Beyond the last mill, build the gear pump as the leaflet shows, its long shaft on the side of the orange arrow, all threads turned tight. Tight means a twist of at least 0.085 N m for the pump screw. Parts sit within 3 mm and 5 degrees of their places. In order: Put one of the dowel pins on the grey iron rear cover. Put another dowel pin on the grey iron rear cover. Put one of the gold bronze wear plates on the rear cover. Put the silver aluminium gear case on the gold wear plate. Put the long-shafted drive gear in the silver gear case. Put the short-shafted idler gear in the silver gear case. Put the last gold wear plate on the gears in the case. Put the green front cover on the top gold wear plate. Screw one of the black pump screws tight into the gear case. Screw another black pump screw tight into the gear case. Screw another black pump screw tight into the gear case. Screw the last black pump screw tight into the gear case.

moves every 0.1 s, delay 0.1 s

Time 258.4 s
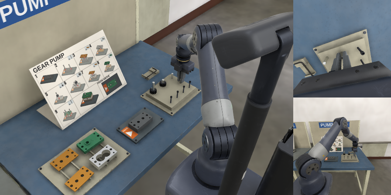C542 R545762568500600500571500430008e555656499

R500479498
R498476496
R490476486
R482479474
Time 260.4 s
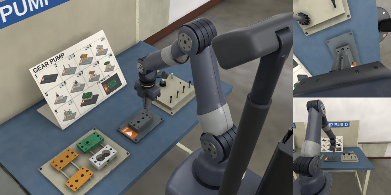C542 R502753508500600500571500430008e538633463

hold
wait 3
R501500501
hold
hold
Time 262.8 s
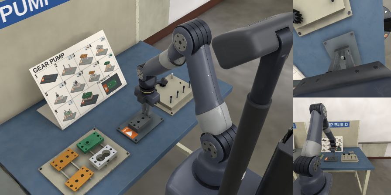C542 R502759508500600500571500430020e535635466

R504479506
R509476517
R514482530500500500506
R519492540
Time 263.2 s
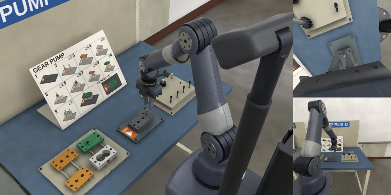C542 R505750515500600500571500430024e540633465

R522498546
R523500548
R523500548500500500500
R523500547
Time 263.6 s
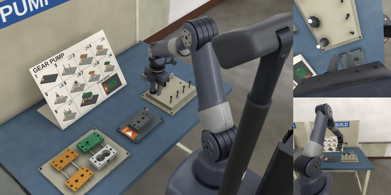C542 R514749533500600500571500430026e542637473

R523500548
R522500547
R522500547
R523500548
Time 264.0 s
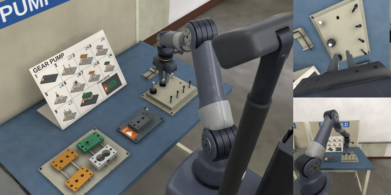C542 R523749554500600499571500430026e545644485

R522500546
R521502543
R517506534
R510510520
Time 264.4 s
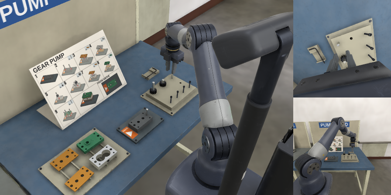C542 R533750573500600499571500430026e549656497

R504509508
R502505502
hold
R500499499
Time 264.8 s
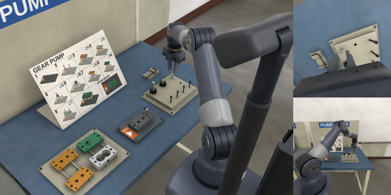C542 R535754577500600500571500430026e550661502

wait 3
R500499498
hold
hold
R500499499
hold
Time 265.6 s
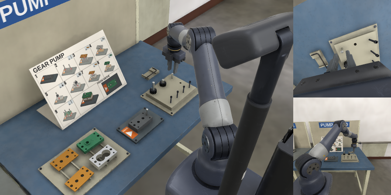C542 R534753577500600500571500430026e550661501

R500500499
R501505499
R501511500
R501516500
R500517499
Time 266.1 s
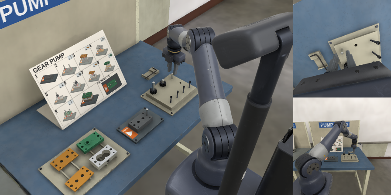C542 R534757577500600500571500430026e550662502

R500512499
R500507499
R501503499
hold
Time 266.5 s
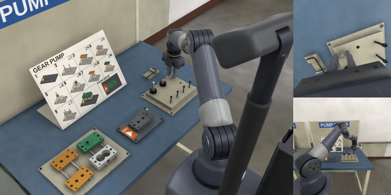C542 R534762577500600500571500430026e549665504

hold
R500499499500500500474
hold
hold
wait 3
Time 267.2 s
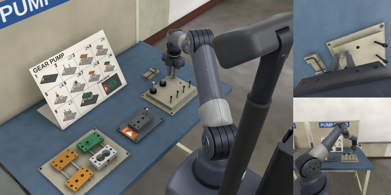C542 R534762577500600500571500430019e549665504

hold
hold
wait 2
R500492499
R500484499
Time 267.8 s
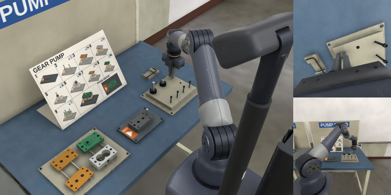C542 R534762577500600500571500430008e549665504

R500477499
R500473498
R497466492
R492464483
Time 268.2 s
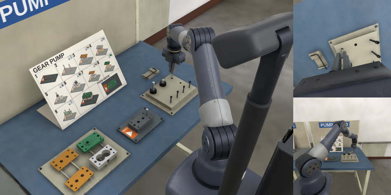C542 R534752576500600500571500430008e550658500

R484475470
R479490459
R476497454
R475498453
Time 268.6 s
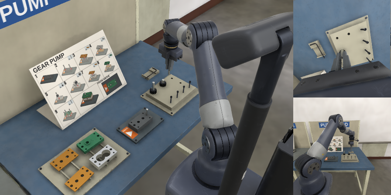C542 R527743563500600500571500430008e547647488

R475499454
R475499453
R476499453
R476499454
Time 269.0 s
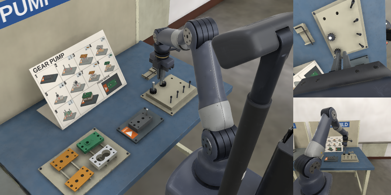C542 R516743543500600500571500430008e543638476

R476499454
R476499454
R476499453
R475499454
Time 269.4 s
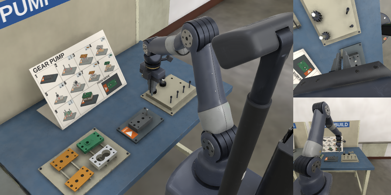C542 R505743523500600500571500430008e540633465

R476499455
R476500455
R477502456
R479504460
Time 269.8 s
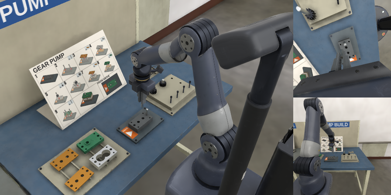C542 R495743505500600500571500430008e538631457

R485513471
R492521483
R497522493
R500518498
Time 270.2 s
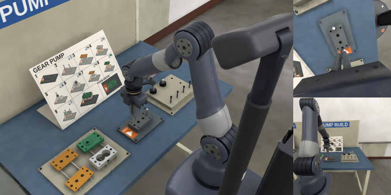C542 R488750492500600500571500430008e533632455

R501510500
R501503500
hold
hold
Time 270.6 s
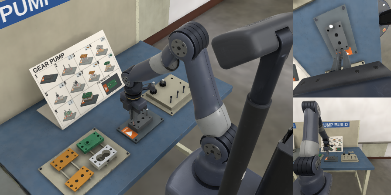C542 R488754492500600499571500430008e531633456

hold
hold
R501499501
hold
hold
R501500500
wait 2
R501503500
R502506501
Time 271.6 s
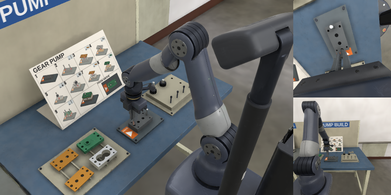C542 R488754492500600500571500430008e531633456

R502508501
R501507500
R501508500
R501507500
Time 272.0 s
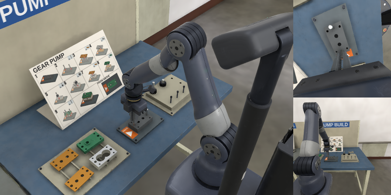C542 R488758492500600499571500430008e529634458

R501504500
hold
hold
R501501500500500500512
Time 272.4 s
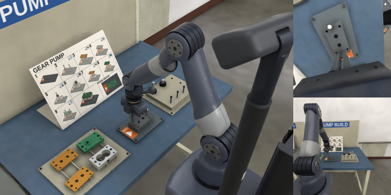C542 R488759492500600499571500430008e529635459

hold
hold
hold
R500494500
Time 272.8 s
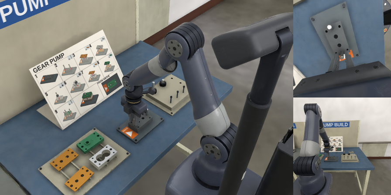C542 R488759492500600499571500430020e528635459

R500486500
R495479496
R485477489500499500500
R473481482500498500540
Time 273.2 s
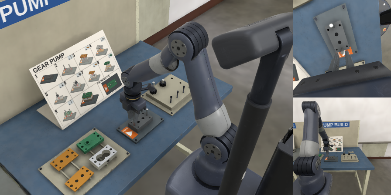C542 R485752490500600500572500430020e531632455

R463491476500498500540
R458498473500499500540
R456500471500499500539
R456500471
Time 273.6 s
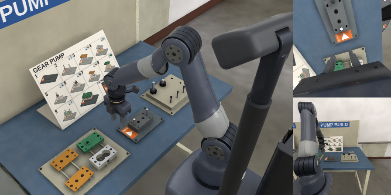C542 R470749481500600500573500432047e526634451

R457500472500499501500
R456500472500498501500
R457500471
R457500472499499500500
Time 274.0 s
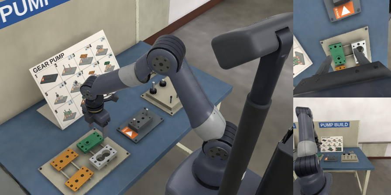C542 R448750467500600500575500433073e512640446

R457499472499498500500
R457500472
R457500472500499501500
R463505476500499501500
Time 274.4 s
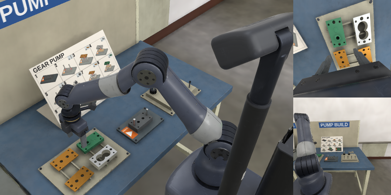C542 R431750456501600500576499435073e503647442

R472515482500499501500
R483521489500499501500
R493520495
R499514499
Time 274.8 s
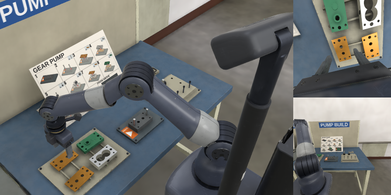C542 R420757449500600500577500436073e493658439

R501506500
hold
hold
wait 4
R502505500
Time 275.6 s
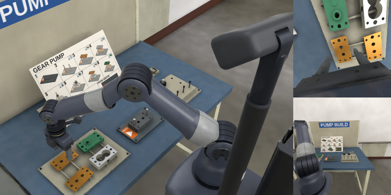C542 R420759449500600500577500436073e492658439

R502511500
R501516499
R501516499
R501512499
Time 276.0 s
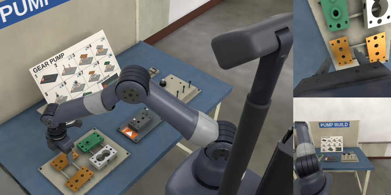C542 R420765449500600500577500436073e491660439

R501507500
R501503500
hold
hold
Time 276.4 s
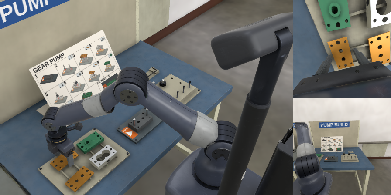C542 R420767449500600500577500436073e489662439

R501499500500500500460
R501499500500500500460
R501499500500500500460
R501499500500500500460
R502499500500500500490
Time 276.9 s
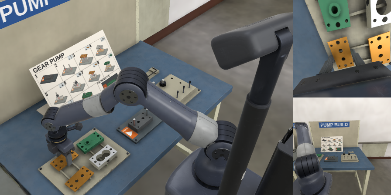C542 R420768449500600500577500436056e489662439

R502499500500500501490
R501499500500500501490
hold
hold
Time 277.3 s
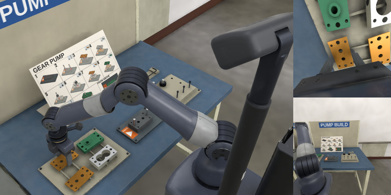C542 R420767449500600500577500436056e489662439

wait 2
R501491501
R501481501
R502467500500500500500
R504458502
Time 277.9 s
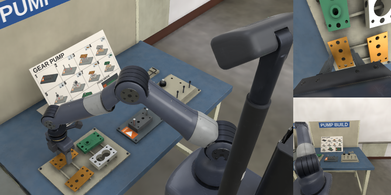C542 R420764449499600500577500436056e491660439

R516462511
R530472520
R540485526
R544494529
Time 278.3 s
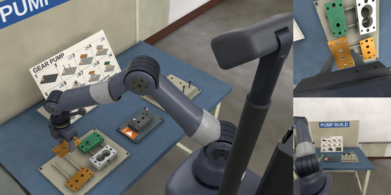C542 R426750453499600500577500436056e499650440

R545498531500501499500
R545498530
R545498530
R545498530
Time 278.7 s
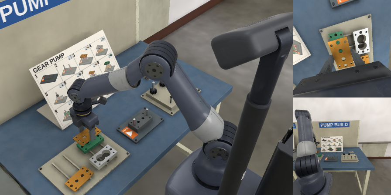C542 R447749467500600500576500435056e513640447

R545498531500501500500
R545499530
R545499530
R545499531
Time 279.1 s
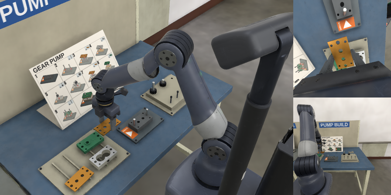C542 R466749480500600499576500435056e524634451

R545498531
R544499529
R542500528500501500500
R538502525
